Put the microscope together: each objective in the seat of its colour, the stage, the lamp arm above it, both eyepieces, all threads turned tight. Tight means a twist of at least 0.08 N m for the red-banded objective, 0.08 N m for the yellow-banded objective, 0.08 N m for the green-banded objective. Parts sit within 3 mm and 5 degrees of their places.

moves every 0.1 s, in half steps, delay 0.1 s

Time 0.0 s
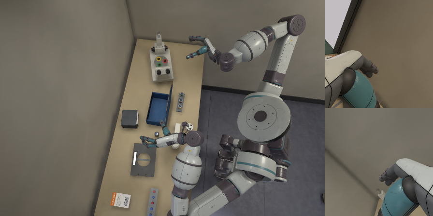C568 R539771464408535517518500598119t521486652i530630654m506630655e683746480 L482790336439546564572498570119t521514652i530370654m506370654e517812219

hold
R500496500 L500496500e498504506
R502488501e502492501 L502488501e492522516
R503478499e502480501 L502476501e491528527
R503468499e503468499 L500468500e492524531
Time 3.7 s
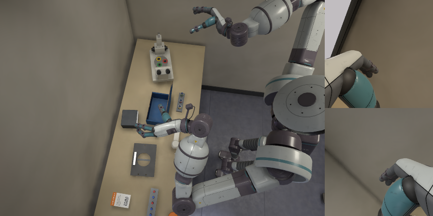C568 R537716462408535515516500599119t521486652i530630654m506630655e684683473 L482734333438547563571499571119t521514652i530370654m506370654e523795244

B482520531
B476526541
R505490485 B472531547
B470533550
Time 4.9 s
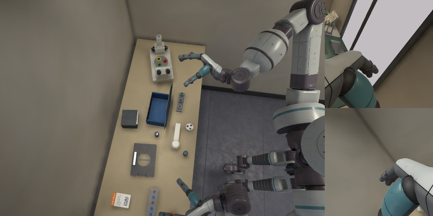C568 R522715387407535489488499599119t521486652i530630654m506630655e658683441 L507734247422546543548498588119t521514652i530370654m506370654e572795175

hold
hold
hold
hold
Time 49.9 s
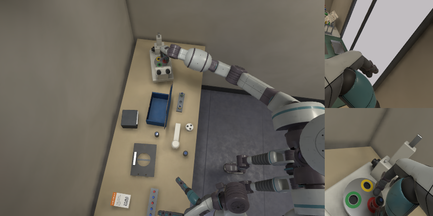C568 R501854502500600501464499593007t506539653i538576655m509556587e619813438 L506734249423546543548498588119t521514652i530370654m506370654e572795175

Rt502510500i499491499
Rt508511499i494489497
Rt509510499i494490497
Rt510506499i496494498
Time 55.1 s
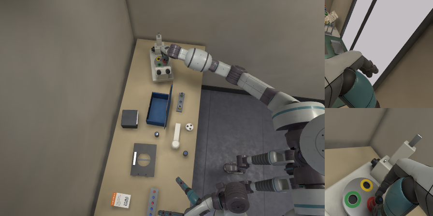C568 R501854502500600501464499593009t519537654i524576655m509556587e619813438 L506734249423546543548499588119t521514652i530370654m506370654e572795175

Rt502496499i500505500
Rt498498500i502504500
Rt491501500i508500500
R500502500t485505500i513495500
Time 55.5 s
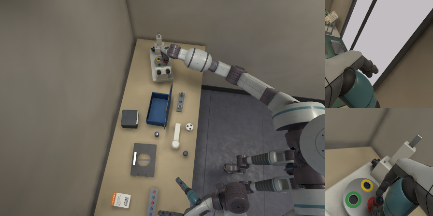C568 R501854502500600501464499593014t517534653i527580655m509556587e619813438 L506734249423546543548498588119t521514652i530370654m506370654e572795175

Rt486509500i514492500
Rt492509500i508492500
Rt500510500i500491499
Rt507510499i495490497
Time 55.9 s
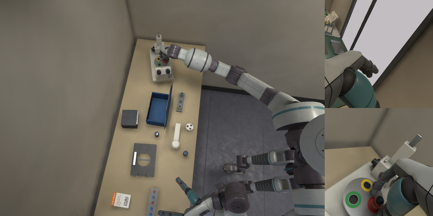C568 R501854502500600501464499593000t504543653i540571655m509556587e619813438 L506734249423546543548498588119t521514652i530370654m506370654e572795175

Rt509510499i494490497
Rt510506500i496494499
Ri496495498
Rt510505499i495495497
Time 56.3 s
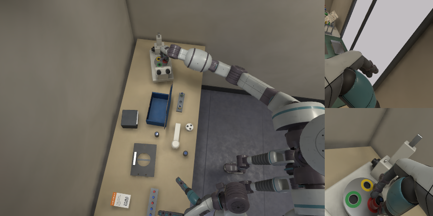C568 R501854502500600501464499593000t507544654i536569655m509556587e619813438 L506734249423546543548498588119t521514652i530370654m506370654e572795175

Rt511506498i494495497
Rt512506498i494495497
Rt513508497i494494497
Rt513509497i495493497
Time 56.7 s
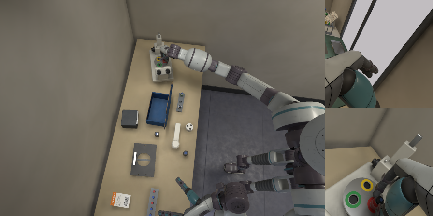C568 R501855502500600501464499593006t513539653i530574655m509556587e619813438 L506734249423547543548498588119t521514652i530370654m506370654e572795175

Rt511510497i495492497
Rt509511497
Rt503499499i498503500
Rt501497499i500506500
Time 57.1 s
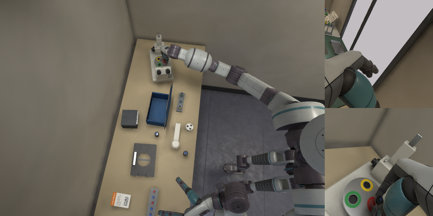C568 R501855502500600501464499593009t520536653i524576655m509556587e619813438 L506734249423546543548499588119t521514652i530370654m506370654e572795175

Rt499497500i501505500
Rt494499500i506502500
Rt488503500i512497500
Rt485508500i514493500
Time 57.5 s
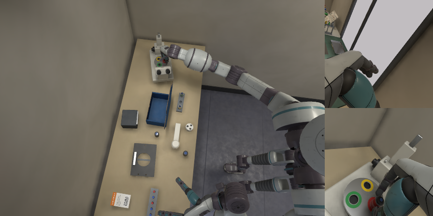C568 R501854502500600501464499593013t514534653i531580655m509556587e619813438 L506734249423546543548498588119t521514652i530370654m506370654e572795175

Rt489509500i510491500
Rt497509500i503492500
Rt505510499i497490498
Rt509511499i494489497
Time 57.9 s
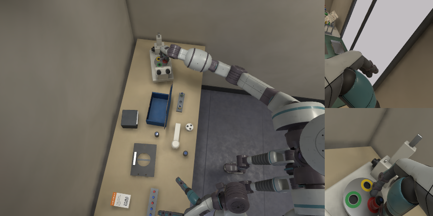C568 R501854502500600501464499593000t505544653i539569654m509556587e619813438 L506734249423546543548498588119t521514652i530370654m506370654e572795175

Rt510507500i495493498
Ri496495498
Rt510506499i496495497
Rt511506498i495495497
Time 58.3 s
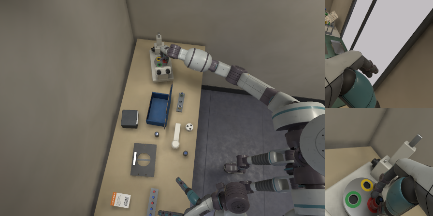C568 R501854502500600501464499593000t508543654i536570655m509556587e619813438 L506734249423546543548498588119t521514652i530370654m506370654e572795175

Rt512506498i494495497
Rt513507498i494494497
Rt513508497i494493497
Rt512510497i495492497
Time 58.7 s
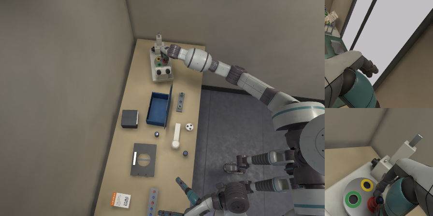C568 R501855502500600501464499593007t515538654i529574655m509556587e619813438 L506734249423546543548499588119t521514652i530370654m506370654e572795175

Ri496491497
Rt504500500i497502500
Rt502498499i499505500
Rt501497499i500505500
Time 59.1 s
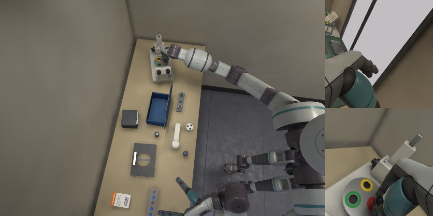C568 R501854502500600501464499593011t520536653i524578655m509556587e619813438 L506734249423546543548499588119t521514652i530370654m506370654e572795175

Rt497498500i504503500
Rt490501500i509499500
Rt485506500i514494500
Rt486509500i513492500
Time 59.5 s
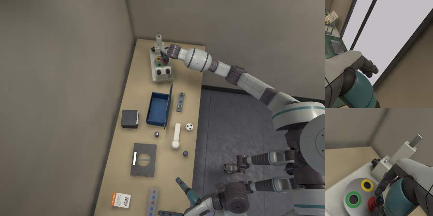C568 R501854502500600501464499593011t511536653i534578655m509556587e619813438 L506734249423546543548498588119t521514652i530370654m506370654e572795175

Rt493509500i506492500
Rt502510500i499491499
Rt508511499i494489497
Rt509510499i494490497
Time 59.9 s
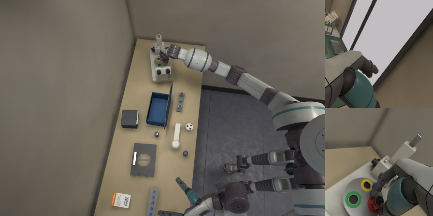C568 R501854502500600501464499593000t505545653i538568654m509556587e619813438 L506734249423546543548498588119t521514652i530370654m506370654e572795175

Rt510506499i496494498
Rt510505499i496495498
Rt511505499i495495497
Rt512506498i495495497
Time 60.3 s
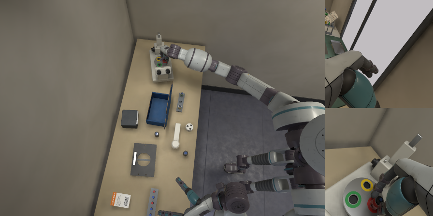C568 R501854502500600501464499593000t508542653i535570655m509556587e619813438 L506734249423546543548498588119t521514652i530370654m506370654e572795175

Rt513507498i494495497
Rt513508498i494494497
Rt512509497i494493497
Rt511511497i496492497
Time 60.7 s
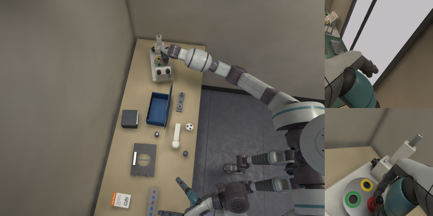C568 R501855502500600501464499593007t516538654i527575655m509556587e619813438 L506734249423546543548499588119t521514652i530370654m506370654e572795175

Rt509511497
Rt503499499i498503500
Rt501496499i499506500
Rt499497500i501505500
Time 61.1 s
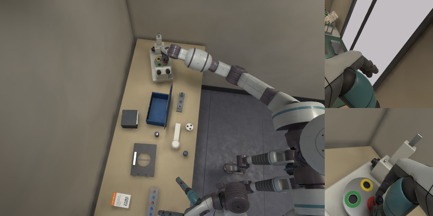C568 R501854502500600501464499593011t520535653i524578654m509556587e619813438 L506734249423546543548499588119t521514652i530370654m506370654e572795175

Rt493499500i507501500
Rt487504500i513496500
Rt485509500i514492500
Rt490509500i509492500
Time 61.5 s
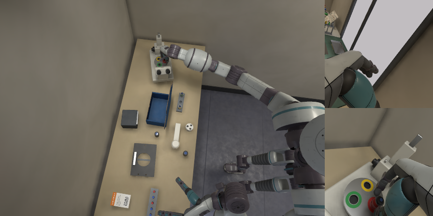C568 R501854502500600501464499593009t508537653i537576655m509556587e619813438 L506734249423546543548498588119t521514652i530370654m506370654e572795175

Rt499509500i502492499
Rt506510499i496490498
Rt509511499i494489497
Rt510507500i496494499
